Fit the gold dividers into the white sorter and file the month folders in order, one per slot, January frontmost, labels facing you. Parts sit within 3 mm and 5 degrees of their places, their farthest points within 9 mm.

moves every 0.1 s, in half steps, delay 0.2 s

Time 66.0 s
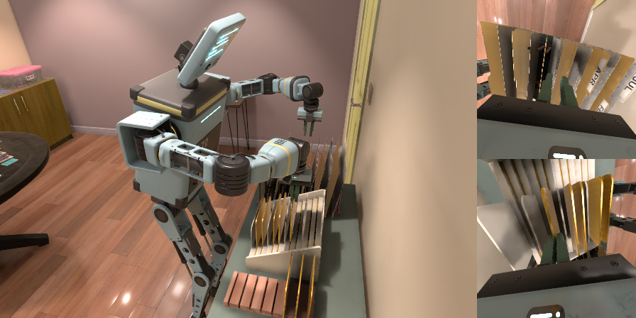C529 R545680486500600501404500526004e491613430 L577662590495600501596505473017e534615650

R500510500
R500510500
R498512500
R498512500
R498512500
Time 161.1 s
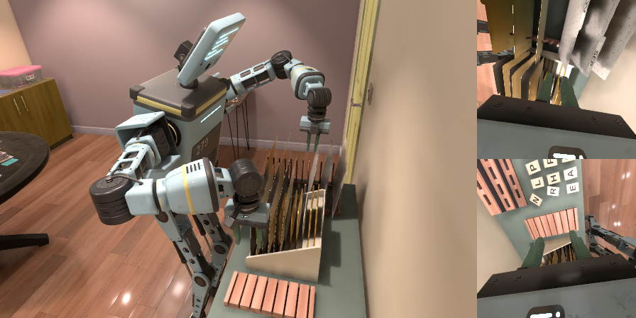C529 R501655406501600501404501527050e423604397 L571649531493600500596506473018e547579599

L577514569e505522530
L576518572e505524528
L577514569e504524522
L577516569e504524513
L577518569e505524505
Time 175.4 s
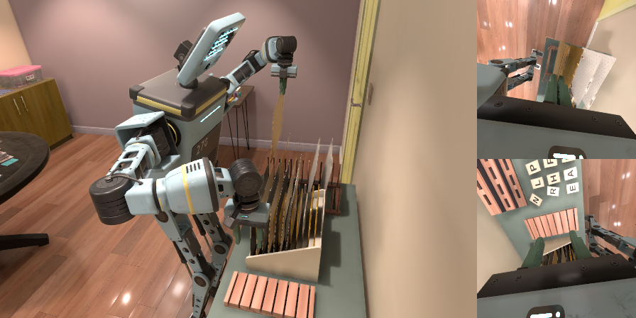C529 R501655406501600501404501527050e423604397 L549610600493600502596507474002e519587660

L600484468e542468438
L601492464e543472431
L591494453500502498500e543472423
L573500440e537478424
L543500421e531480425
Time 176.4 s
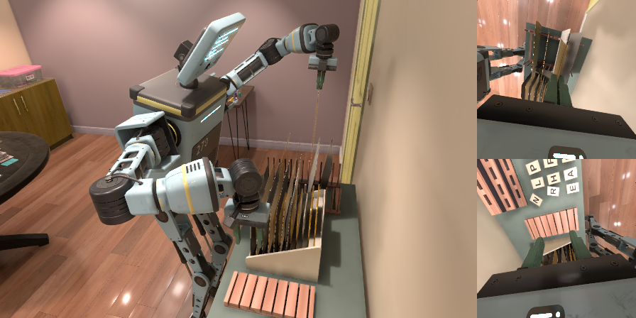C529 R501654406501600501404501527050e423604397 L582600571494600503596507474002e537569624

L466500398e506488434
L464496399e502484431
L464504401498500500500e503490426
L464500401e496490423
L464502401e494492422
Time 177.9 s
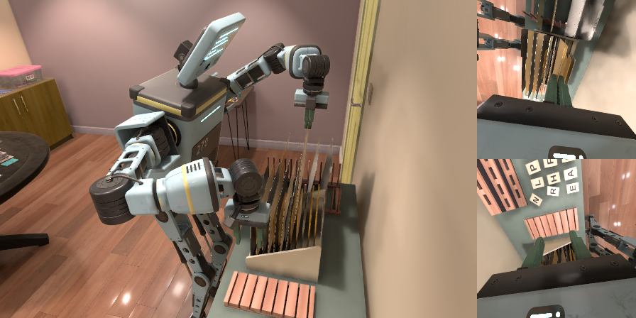C529 R501655406501600501404501527050e423604397 L559615506493600501596507473002e539568578

hold
L496504501
L494508503
L494520503498500498500
L494534503
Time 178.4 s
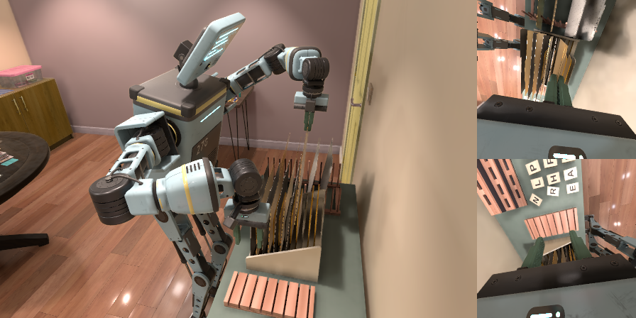C529 R501655406501600501404501527050e423604397 L559617506494600501596507473002e539568579

L496558503
L500578500e515526503
L502586500e516530499
L502582500e514530499
L500576502e514530499
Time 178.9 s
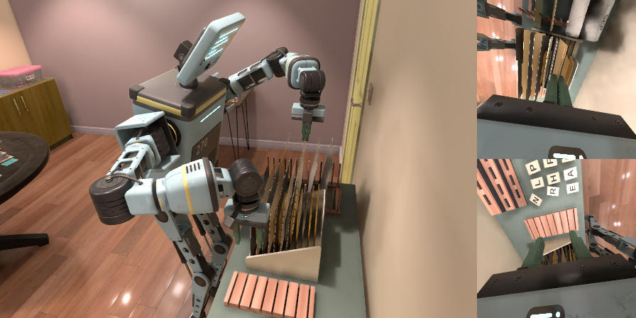C529 R501655406501600501404501527050e423604397 L558629507494600500596506473002e542573581

L502562500
L500554500
L500540500
L498532500
L500526500
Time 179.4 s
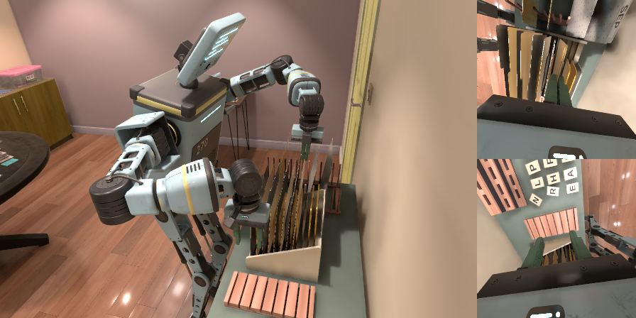C529 R501655406501600501404501527050e423604397 L558648507495600501596505474002e545581580

L500514500
L500504500
hold
hold
L500500500500500500510
L500500500500500500506
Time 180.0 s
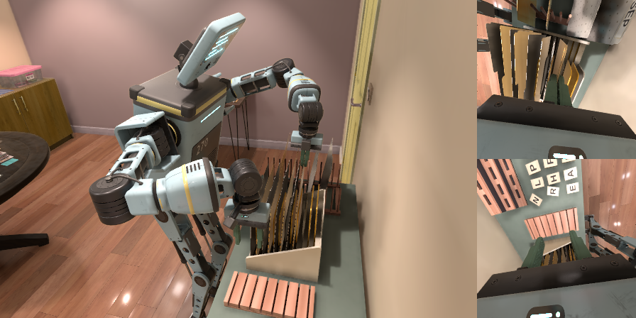C529 R501655406501600501404501527050e423604397 L558654507495600501596505474002e546583580

L500490500
L502472500
L512456512e494476513
L527448536e496472533
L542460562500500500512e502482557
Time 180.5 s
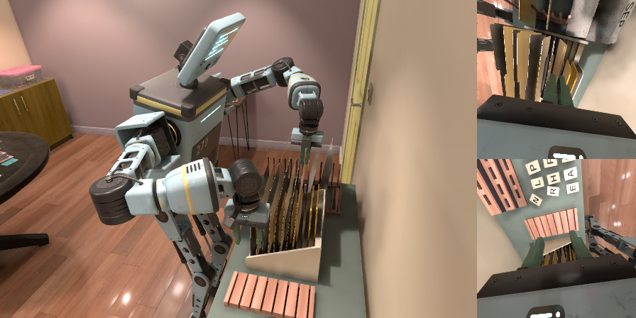C529 R501655406501600501404501527050e423604397 L558650507495600501596505474006e546582580

L551482580e506496570
L559504589e509510574
L559512591e507514572
L557518589e504516566
L559520589e501516563
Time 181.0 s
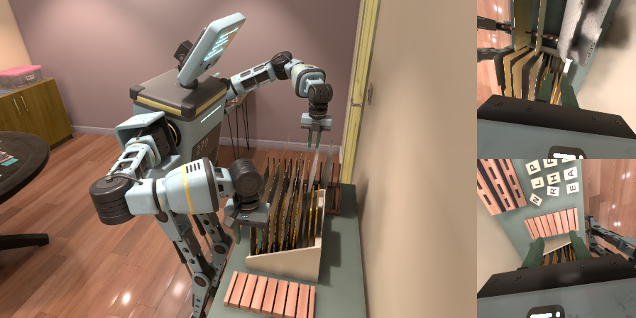C529 R501654406501600501404501527050e423604397 L571644526495600500596505474018e547579596

L558524587e500518557
L558530587500500502500
L556528585
L556530587
L556532585502500500500e498522535
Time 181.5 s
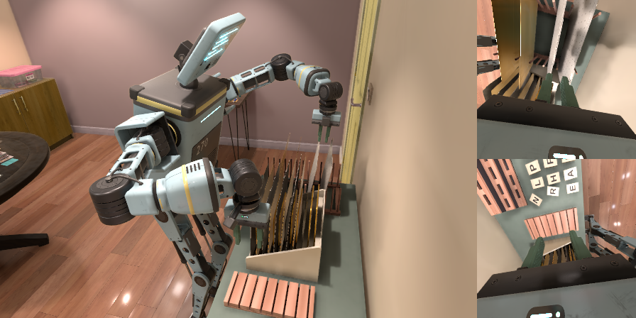C529 R501655406501600501404501527050e423604397 L587651551494600500596506474018e547585613

L558534585e499520527
L555536582e500524522
L550540576500498500500e503528516
L539544560
L523540537502500500500
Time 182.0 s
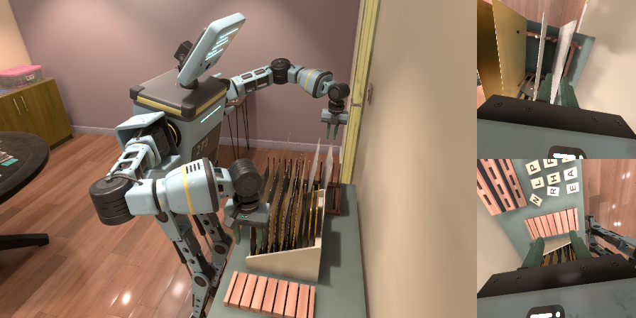C529 R501654406501600501404501527050e423604397 L601660575494600501596507474018e547592622

L511526516
L503510506500500500500
hold
L500500500
hold
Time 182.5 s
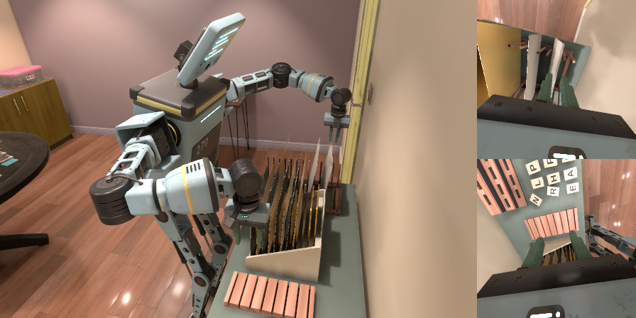C529 R501655406501600501404501527050e423604397 L606668582493600502596507474018e547597624

L500506498
L498514498
L498522500
L498530500
L498530500
L498522500
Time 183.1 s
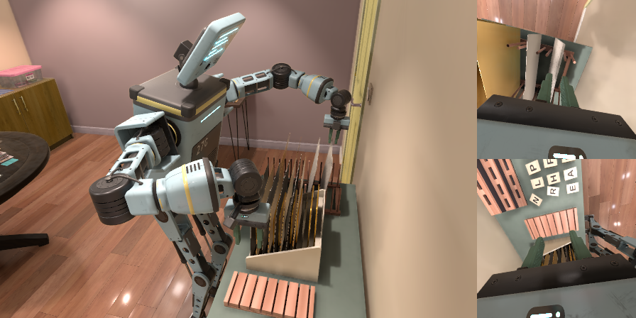C529 R501655406501600501404501527050e423604397 L606671582493600502596507474018e548598624

L500510500
L500504500
hold
L500500500500500500482
hold
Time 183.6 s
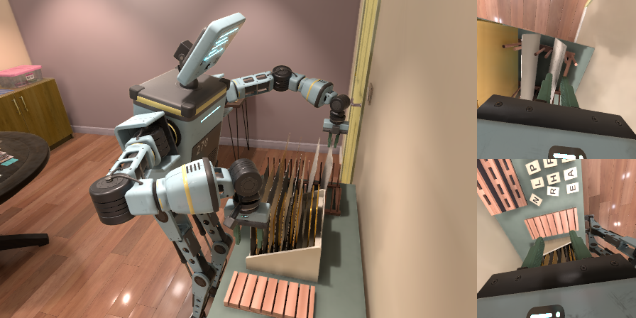C529 R501655406501600501404501527050e423604397 L605675582493600502596507474018e548601624

hold
hold
L500496500
L500480502
L501458504e496476503
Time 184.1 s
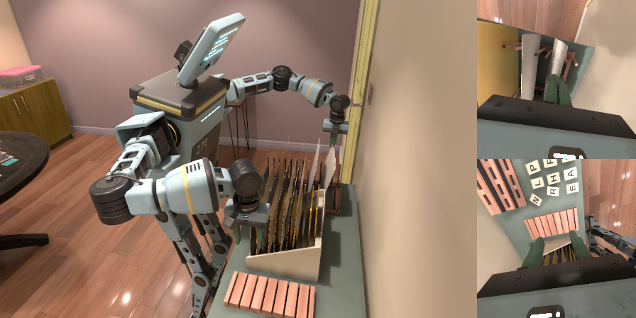C529 R501655406501600501404501527050e423604397 L605676582493600502596507474002e548601624

L501434504e494464503
L501414504
L499404506502500500500
L501394506
L501394504e491456494
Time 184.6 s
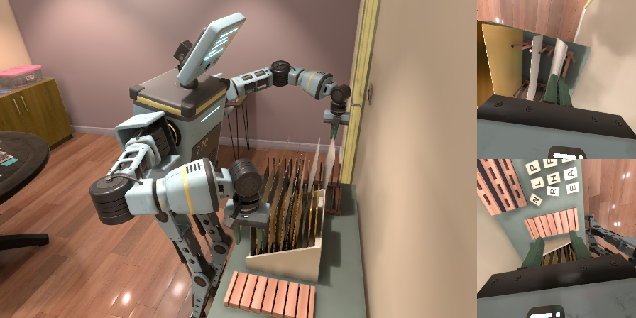C529 R501655406501600501404500527050e423604397 L605662583493600502596507474002e546594625

L502396498e489454486
L499398486e493458475
L493402471e494460469
L480408457e494460467
L468414449e492458467
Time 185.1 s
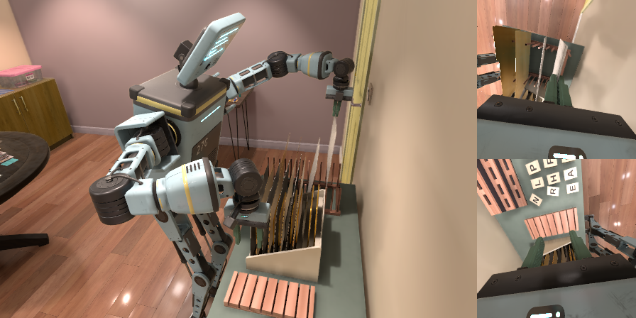C529 R501654406501600501404501527050e423604397 L605633583493600502596507474002e544583622

L461418442
L458432436
L456448425
L455460417
L452474411e495478452
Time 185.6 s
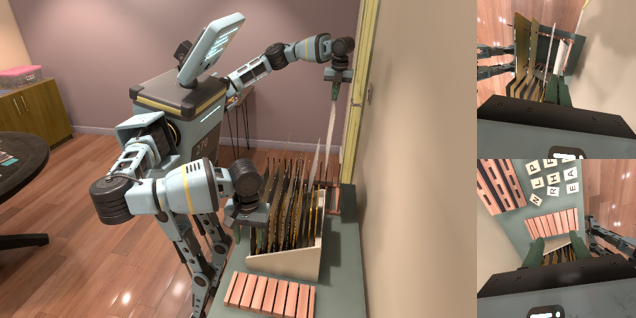C529 R501655406501600501404501527050e423604397 L597611568493600502596507474002e542572613

L451482409e493480450
L453486407e492482445
L454488405e491486439
L455492407498500500500e493490436
L455492407e486488435
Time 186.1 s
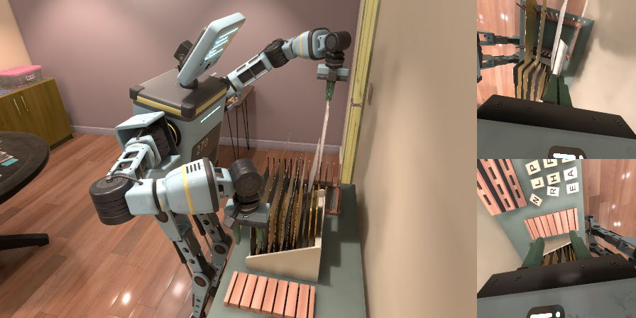C529 R501655406501600501404501527050e423604397 L584603543493600502596507474002e540566600

L454500405
L454502405
L455508410
L458524424e486504444
L468546449
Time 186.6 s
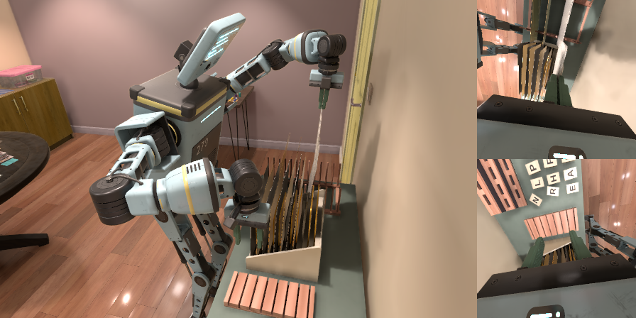C529 R501655406501600501404501527050e423604397 L572601517493600501596507474002e537565580

L479558473
L488560492
L496544503
L498522502
L498506500
